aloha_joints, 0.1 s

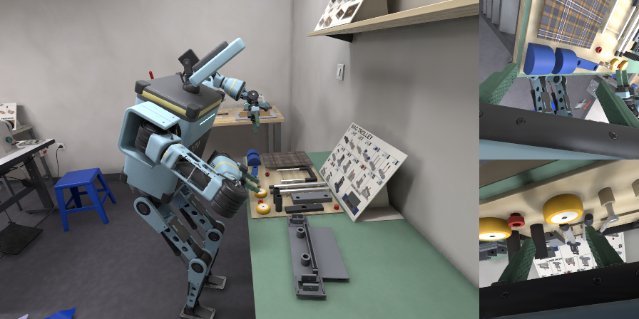R joints 86 18 -106 135 2 -105 100, 362 -13 848, 76 17 -63, -21 98 2, 70. L joints 70 122 -70 117 -37 58 -4, 275 481 957, 20 -55 -81, 29 -76 58, 110. Torso joints 418. Base. Camera 561 -952 1403, -25 88 -40, 97 25 -7
[1.218, 2.126, -1.225, 2.046, -0.643, 1.012, -0.071, 1.00, 1.496, 0.312, -1.857, 2.353, 0.038, -1.838, 1.742, 0.64, 0.418, 0.000, 0.000, 0.000]

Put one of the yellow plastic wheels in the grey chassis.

[1.219, 2.126, -1.225, 2.046, -0.643, 1.012, -0.071, 1.00, 1.497, 0.289, -1.891, 2.343, 0.013, -1.828, 1.729, 0.64, 0.418, 0.000, 0.000, 0.000]
